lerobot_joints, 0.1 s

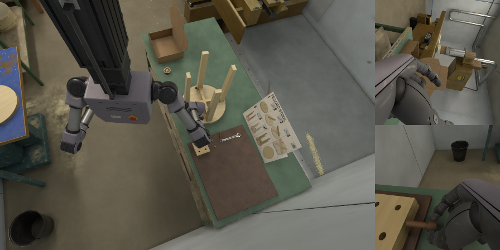R joints -40 36 115 52 -108 -78, 20 -408 891, -53 -41 -74, -36 90 -24, 4, tips 15 33 124, 22 61 125, 5 44 66, -12 41 59, -27 39 53. L joints -50 15 135 149 -25 -1, 270 112 1177, 42 -67 61, -89 -16 43, 40, tips 15 -9 125, 24 -84 126, 5 -43 74, -11 -40 66, -27 -37 59. Torso joints 609. Base. Camera -563 -298 2409, 40 -3 -92, 5 -100 5
{"right_j1.pos": -39.5, "right_j2.pos": 35.8, "right_j3.pos": 115.2, "right_j4.pos": 51.6, "right_j5.pos": -107.7, "right_j6.pos": -78.5, "right_grip.pos": 4, "right_thumb_x.pos": 14.8, "right_thumb_y.pos": 33.2, "right_thumb_z.pos": 124.0, "right_index_x.pos": 21.7, "right_index_y.pos": 61.2, "right_index_z.pos": 124.9, "right_middle_x.pos": 5.0, "right_middle_y.pos": 43.7, "right_middle_z.pos": 66.0, "right_ring_x.pos": -11.5, "right_ring_y.pos": 40.6, "right_ring_z.pos": 58.7, "right_little_x.pos": -27.4, "right_little_y.pos": 38.7, "right_little_z.pos": 53.2, "left_j1.pos": -49.9, "left_j2.pos": 14.8, "left_j3.pos": 135.1, "left_j4.pos": 149.1, "left_j5.pos": -25.0, "left_j6.pos": -1.3, "left_grip.pos": 42, "left_thumb_x.pos": 14.7, "left_thumb_y.pos": -8.8, "left_thumb_z.pos": 125.0, "left_index_x.pos": 23.8, "left_index_y.pos": -83.9, "left_index_z.pos": 125.9, "left_middle_x.pos": 5.0, "left_middle_y.pos": -43.4, "left_middle_z.pos": 73.9, "left_ring_x.pos": -11.3, "left_ring_y.pos": -39.9, "left_ring_z.pos": 66.0, "left_little_x.pos": -27.0, "left_little_y.pos": -37.2, "left_little_z.pos": 59.5, "t1.pos": 608.6, "forward.pos": 0.0, "left.pos": 0.0, "turn_left.pos": 0.0}

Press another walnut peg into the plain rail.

{"right_j1.pos": -46.0, "right_j2.pos": 45.7, "right_j3.pos": 123.5, "right_j4.pos": 61.3, "right_j5.pos": -103.4, "right_j6.pos": -71.2, "right_grip.pos": 0, "right_thumb_x.pos": 15.8, "right_thumb_y.pos": 40.2, "right_thumb_z.pos": 122.0, "right_index_x.pos": 20.7, "right_index_y.pos": 55.2, "right_index_z.pos": 122.9, "right_middle_x.pos": 5.0, "right_middle_y.pos": 44.8, "right_middle_z.pos": 65.0, "right_ring_x.pos": -11.4, "right_ring_y.pos": 40.8, "right_ring_z.pos": 58.5, "right_little_x.pos": -27.2, "right_little_y.pos": 38.9, "right_little_z.pos": 52.8, "left_j1.pos": -49.9, "left_j2.pos": 14.8, "left_j3.pos": 135.1, "left_j4.pos": 149.3, "left_j5.pos": -25.0, "left_j6.pos": -1.5, "left_grip.pos": 42, "left_thumb_x.pos": 14.8, "left_thumb_y.pos": -8.9, "left_thumb_z.pos": 125.0, "left_index_x.pos": 23.5, "left_index_y.pos": -84.0, "left_index_z.pos": 125.9, "left_middle_x.pos": 5.0, "left_middle_y.pos": -43.5, "left_middle_z.pos": 73.9, "left_ring_x.pos": -11.5, "left_ring_y.pos": -39.9, "left_ring_z.pos": 65.3, "left_little_x.pos": -27.0, "left_little_y.pos": -37.2, "left_little_z.pos": 59.6, "t1.pos": 608.6, "forward.pos": 0.0, "left.pos": 0.0, "turn_left.pos": 0.0}
